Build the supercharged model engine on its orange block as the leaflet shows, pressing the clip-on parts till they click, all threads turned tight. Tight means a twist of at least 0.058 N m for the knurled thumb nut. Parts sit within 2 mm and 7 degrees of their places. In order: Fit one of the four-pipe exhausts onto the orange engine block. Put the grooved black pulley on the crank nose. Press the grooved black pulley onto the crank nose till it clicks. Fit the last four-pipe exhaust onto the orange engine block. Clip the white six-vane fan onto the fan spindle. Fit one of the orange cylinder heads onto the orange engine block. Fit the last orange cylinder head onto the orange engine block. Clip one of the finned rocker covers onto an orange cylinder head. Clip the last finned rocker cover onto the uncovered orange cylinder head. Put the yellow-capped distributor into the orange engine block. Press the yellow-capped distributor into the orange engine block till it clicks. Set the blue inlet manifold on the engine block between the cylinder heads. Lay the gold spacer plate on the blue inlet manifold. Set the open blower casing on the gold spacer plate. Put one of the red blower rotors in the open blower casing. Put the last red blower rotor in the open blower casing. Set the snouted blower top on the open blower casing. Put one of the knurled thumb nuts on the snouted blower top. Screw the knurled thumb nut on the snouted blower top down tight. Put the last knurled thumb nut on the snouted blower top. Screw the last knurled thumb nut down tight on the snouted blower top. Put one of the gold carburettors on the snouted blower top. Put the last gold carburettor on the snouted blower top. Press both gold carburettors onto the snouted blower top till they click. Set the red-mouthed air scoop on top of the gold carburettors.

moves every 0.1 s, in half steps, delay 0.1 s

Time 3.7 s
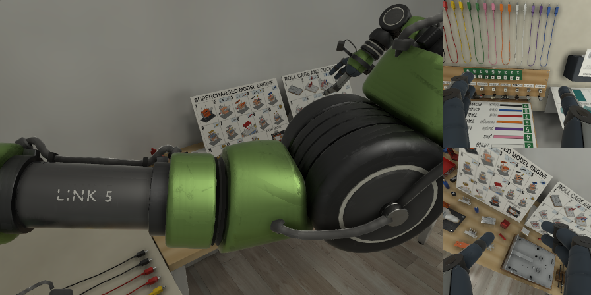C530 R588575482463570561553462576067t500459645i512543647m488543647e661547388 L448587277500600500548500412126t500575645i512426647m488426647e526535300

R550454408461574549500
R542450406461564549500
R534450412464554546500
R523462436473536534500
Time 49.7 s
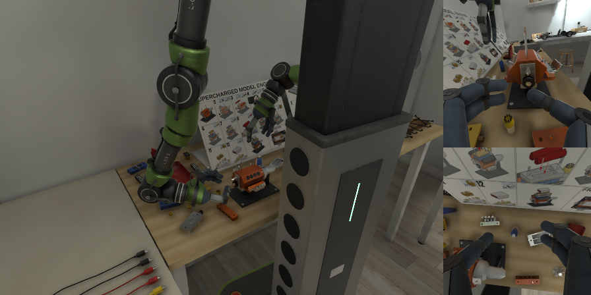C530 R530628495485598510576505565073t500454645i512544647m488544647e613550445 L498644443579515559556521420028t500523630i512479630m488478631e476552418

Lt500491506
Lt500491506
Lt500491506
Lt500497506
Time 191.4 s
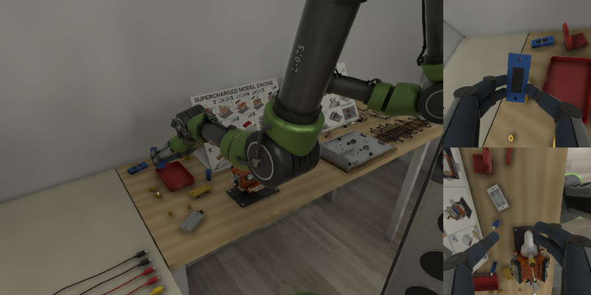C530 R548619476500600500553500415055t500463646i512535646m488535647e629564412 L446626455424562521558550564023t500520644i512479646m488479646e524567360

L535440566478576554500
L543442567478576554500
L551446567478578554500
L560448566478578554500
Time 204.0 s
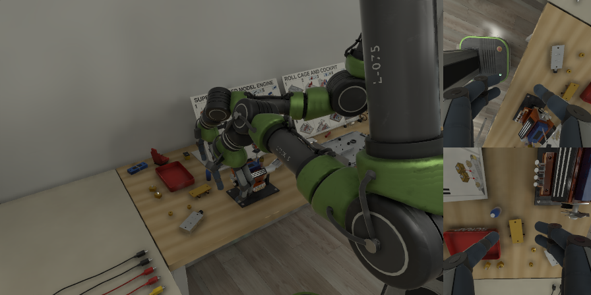C530 R484634457501600500559499419055t500463646i512535646m488535647e579566433 L502618399500600500424500565051t500535645i512467647m488466647e550562309

R474558469
R488532484
R498512493499498502500
hold
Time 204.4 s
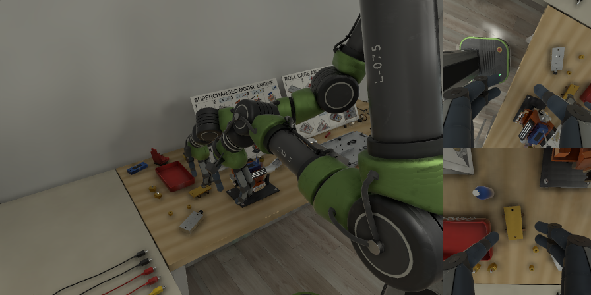C530 R477645451501600500561500421055t500463646i512535646m488535647e570564432 L501618399500600500424500565051t500535645i512467647m488466647e550561308

hold
hold
hold
hold
R504500501
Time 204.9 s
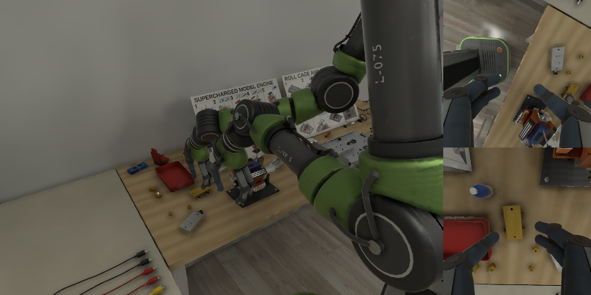C530 R477645451500600500562500421055t500463646i512535646m488535647e570564432 L502618399500600500424500565051t500535645i512467647m488466647e550561308

L504500501
R503500503
hold
hold
hold
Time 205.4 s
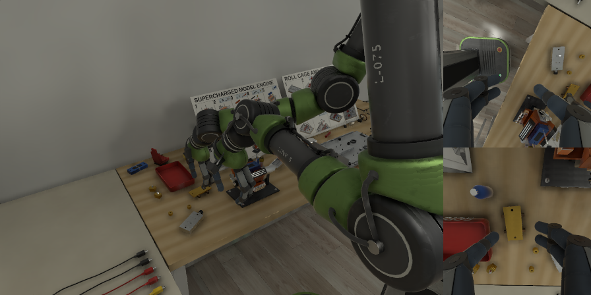C530 R477646451500600500562500421055t500463646i512535646m488535647e570564432 L502618399500600500424500565051t500535645i512467647m488466647e550561308

hold
R502520499
R503540497
R503554497
R502552499
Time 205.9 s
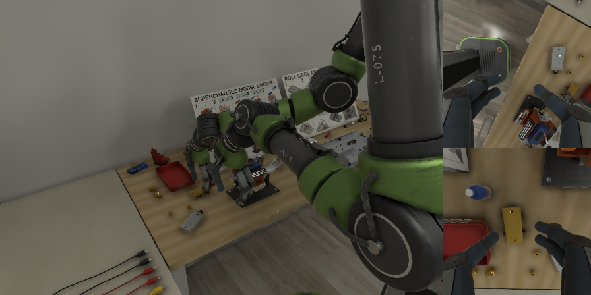C530 R477649451500600500562500421055t500463646i512535646m488535647e569563432 L502618399500600500424500565051t500535645i512467647m488466647e550561308

R502542501
R502532501
R502518501
hold
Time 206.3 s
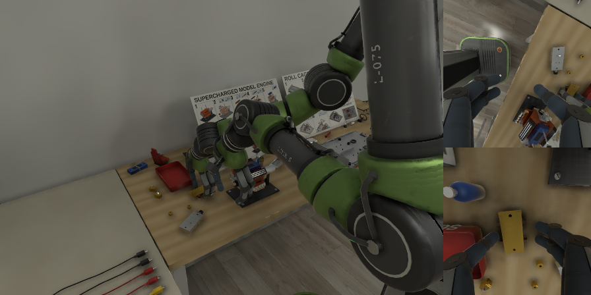C530 R477656451500600500562500421055t500463646i512535646m488535647e566562432 L502618399500600500424500565051t500535645i512467647m488466647e550561308

hold
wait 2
Rt500509500i500492500m500492500
Rt500512500i500488500m500488500
Rt500512500i500488500m500488500
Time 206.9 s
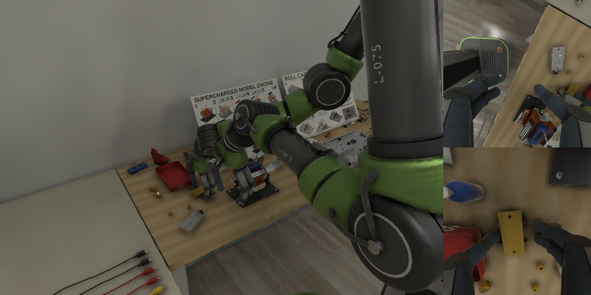C530 R477657451500600500562500421052t500465646i512534646m488534647e565561432 L502618399500600500424500565051t500535645i512467647m488466647e550561308

Rt500511500i500489500m500489500
Rt500509498i500494499m500494499
Rt500519492i500487495m500486495
Rt500529485i500478491m500478491
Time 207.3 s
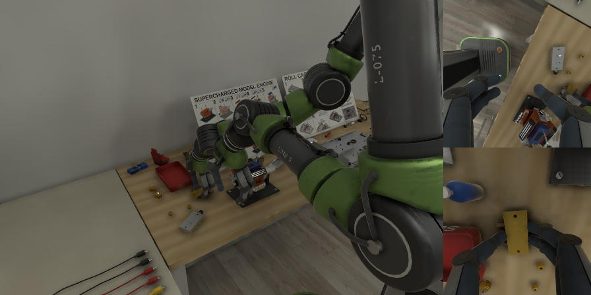C530 R477657451500600500562500421030t500476646i512523647m488523647e565561432 L502618399500600500424500565051t500535645i512467647m488466647e550561308

Rt500526487
R502490499t500528487i500475491m500475490
R502474499i500474490m500474490
R504446501t500528487
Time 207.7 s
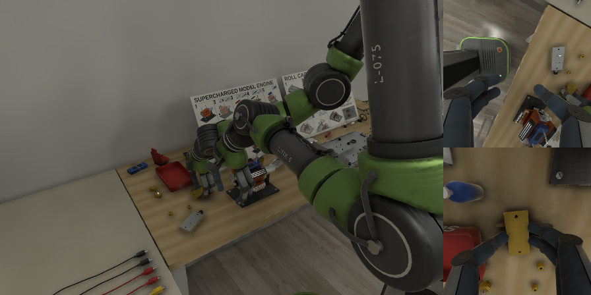C530 R477657451500600500562500421028t500479644i512523646m488523647e565562432 L502618399500600500424500565051t500535645i512467647m488466647e550561308

R505416504502502501500
R513388504
R530370503502504501500
R550360500502504501500
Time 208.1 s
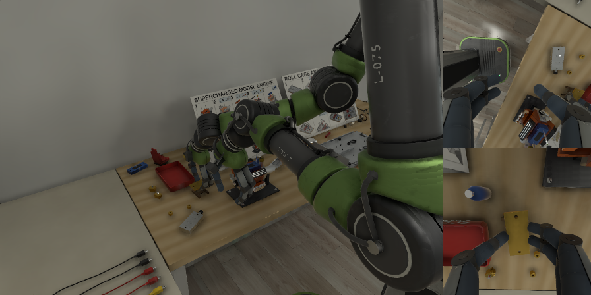C530 R478646452500600501561501421027t500479644i512523646m488523647e571564432 L502618399500600500424500565051t500535645i512467647m488466647e550561308

R572358496500506500500
R592364492498506499500 L502498501
R612374489498506499500
R627394487497506497500
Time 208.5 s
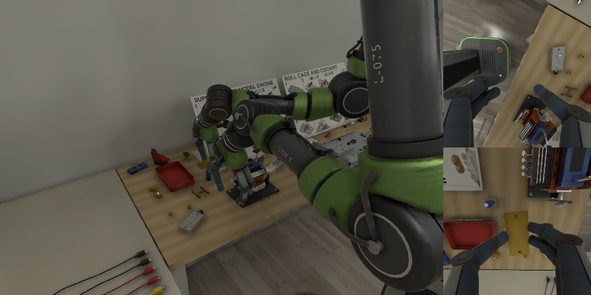C530 R486625451499600501559502419027t500479644i512523646m488523647e584567431 L502618399500600500424500565051t500535645i512467647m488466647e550561308

R641418487497508497500
R639456489497510497500
R623502492499512498500
R590538497501510498500
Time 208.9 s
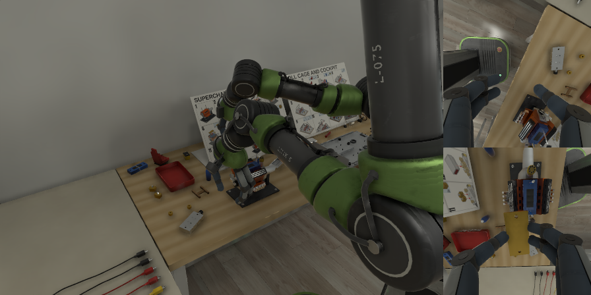C530 R509611449499600500555500417027t500479644i512523646m488523647e606569430 L502618399500600500424500565051t500535645i512467647m488466647e550562308

R554558499
R527554500
hold
hold
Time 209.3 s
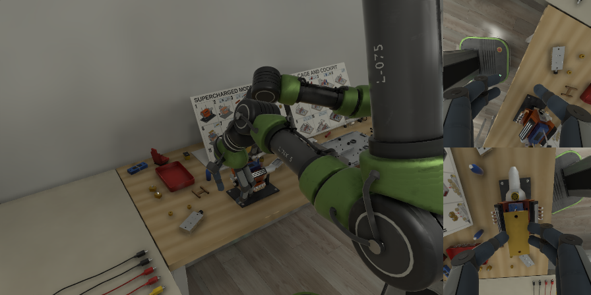C530 R517617449500600500552500415027t500479644i512523646m488523647e612569430 L502618399500600500424500565051t500535645i512467647m488466647e550562308

Rt500527488m500473489
hold
hold
R501502502497500497500
R499504504493500494500
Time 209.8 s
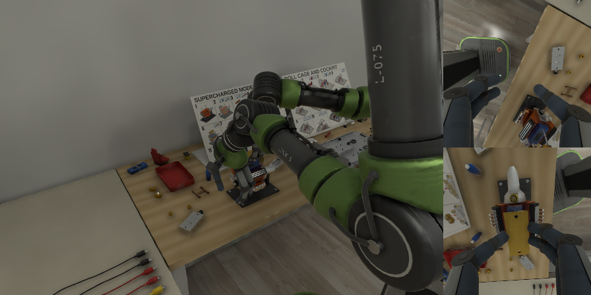C530 R518620449500600500552500415027t500479644i512523646m488523647e613569429 L502618399500600500424500565051t500535645i512467647m488466647e550562308

R498506506
R499506504495500496500
R501508502
R504508501
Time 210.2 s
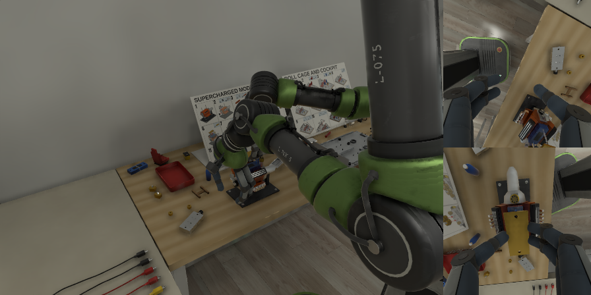C530 R517621450503600497552496415027t500479644i512523646m488523647e611569429 L502618399500600500424500565051t500535645i512467647m488466647e550562308

hold
R502504501
R500502500
R499502498
hold
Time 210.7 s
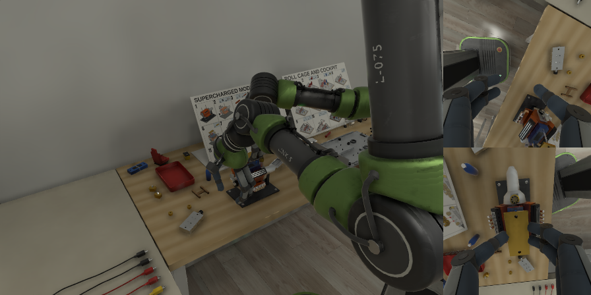C530 R518622450503600496552495415027t500479644i512523646m488523646e611569429 L502618399500600500424500565051t500535645i512467647m488466647e550562308

R501502496
R503500497
R504500499
R504504499
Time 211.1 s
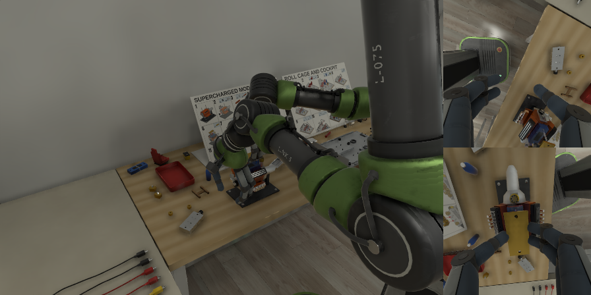C530 R517622450503600497552495415027t500479644i512523646m488523647e611569429 L502618399500600500424500565051t500535645i512467647m488466647e550562308

R502508501
hold
hold
hold
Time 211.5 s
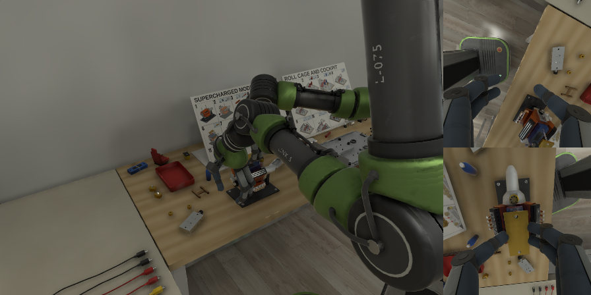C530 R518623450503600497552495415027t500479644i512523646m488523647e611569429 L502618399500600500424500565051t500535645i512467647m488466647e550562308

hold
R502502501t500526489i500473489m500473488
R502506501
R502510501
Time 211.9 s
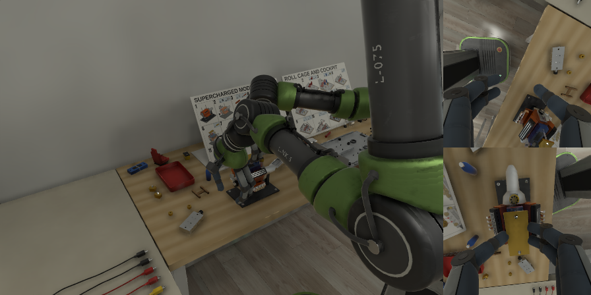C530 R518623450503600497552495415027t500478644i512523646m488523646e611569429 L502618399500600500424500565051t500535645i512467647m488466647e550562308

R502510501
R502510501
hold
hold
